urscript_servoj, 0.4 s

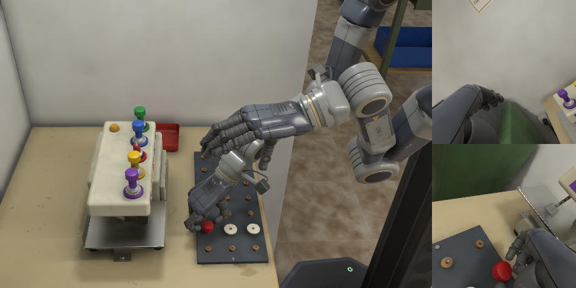R joints -18 17 -20 71 -6 -51 19, 489 38 786, -1 0 -100, 93 36 -1, 21, tips 17 22 107, 17 72 107, 6 44 74, -10 41 65, -21 39 60. L joints -55 29 60 136 -9 -85 -22, 467 192 1137, 47 0 -88, -88 -1 -47, 96, tips 15 12 123, 21 -106 124, 4 -106 125, -13 -107 122, -28 -104 102. Torso joints 667. Base. Camera 610 819 1661, -13 -78 -62, -99 14 4
servoj([-0.3060, 0.2881, -0.3461, 1.2326, -0.1047, -0.8907, 0.3373]) # right
rq_move(199) # right
set_thumb([0.017, 0.022, 0.107]) # right
set_index([0.017, 0.072, 0.107]) # right
set_middle([0.006, 0.044, 0.074]) # right
set_ring([-0.010, 0.041, 0.065]) # right
set_little([-0.021, 0.039, 0.060]) # right
servoj([-0.9630, 0.5018, 1.0441, 2.3726, -0.1632, -1.4757, -0.3829]) # left
rq_move(0) # left
set_thumb([0.015, 0.012, 0.123]) # left
set_index([0.021, -0.106, 0.124]) # left
set_middle([0.004, -0.106, 0.125]) # left
set_ring([-0.013, -0.107, 0.122]) # left
set_little([-0.028, -0.104, 0.102]) # left
set_torso([0.667])
set_base([0.000, 0.000, 0.0000])

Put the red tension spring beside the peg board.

servoj([-0.3017, 0.3003, -0.3416, 1.3632, -0.0858, -1.0303, 0.3098]) # right
rq_move(213) # right
set_thumb([0.017, 0.025, 0.107]) # right
set_index([0.017, 0.069, 0.108]) # right
set_little([-0.022, 0.039, 0.059]) # right
set_base([0.000, 0.000, -0.0001])
